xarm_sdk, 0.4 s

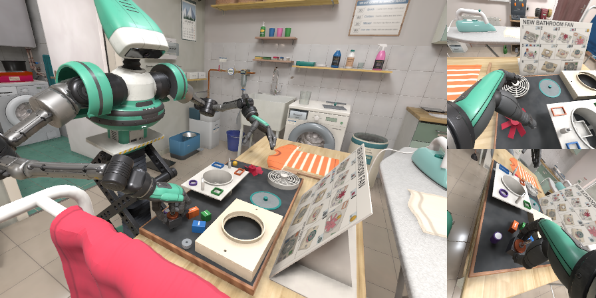R 454 -245 75, 6 11 -99, 43 90 12, 33, tips 15 22 124, 24 70 125, 7 70 125, -10 42 57, -22 42 51. L 530 217 170, 11 -64 -76, -99 -17 0, 96, tips 15 12 123, 21 -106 124, 4 -106 125, -13 -107 122, -28 -104 102. Base. Camera 813 -636 498, -43 82 -38, 87 48 5
right.set_servo_cartesian([454.1, -245.0, 74.5, 172.9, 0.4, 154.6])
right.set_gripper_position(294)
right.move_thumb(15.3, 21.9, 124.1)
right.move_index(23.8, 70.1, 124.9)
right.move_middle(6.6, 70.2, 125.1)
right.move_ring(-10.1, 41.7, 56.6)
right.move_little(-21.8, 41.5, 51.0)
left.set_servo_cartesian([529.9, 217.4, 170.4, 179.9, -40.4, -80.3])
left.set_gripper_position(850)
left.move_thumb(15.1, 12.0, 123.1)
left.move_index(21.1, -105.7, 124.2)
left.move_middle(4.0, -106.2, 125.3)
left.move_ring(-12.5, -106.9, 121.5)
left.move_little(-28.1, -104.4, 102.2)
base.move(0.0, 0.0, 0.0)

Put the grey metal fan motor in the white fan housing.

right.set_servo_cartesian([452.8, -203.4, 153.6, 173.0, 0.4, 137.8])
right.set_gripper_position(165)
right.move_thumb(16.5, 43.8, 118.1)
right.move_index(22.6, 58.9, 122.0)
right.move_middle(5.5, 58.9, 121.1)
right.move_ring(-10.5, 41.5, 56.9)
right.move_little(-21.4, 41.5, 50.8)
left.set_servo_cartesian([529.2, 217.8, 170.8, 180.0, -40.4, -80.3])
